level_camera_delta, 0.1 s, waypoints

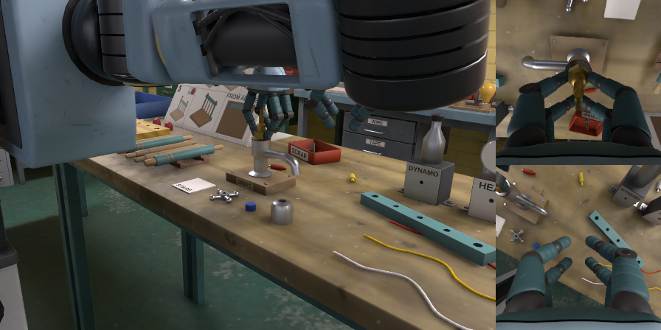R 154 127 675, 13 91 39, 95 0 -30, 19, tips 18 -18 131, 19 18 131, -19 18 131, -19 -18 131. L 43 198 882, 0 100 0, -72 0 70, 20, tips 18 18 130, 19 -18 131, -19 -5 126, -19 5 125. Base. Camera 1174, 0 30 95, 100 -1 0

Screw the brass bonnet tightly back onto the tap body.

R500500500501500500501t500500500i500500500m500500500r500499500 L504499492500554500485t500470483i500544468m500527478r500473479 B500500500
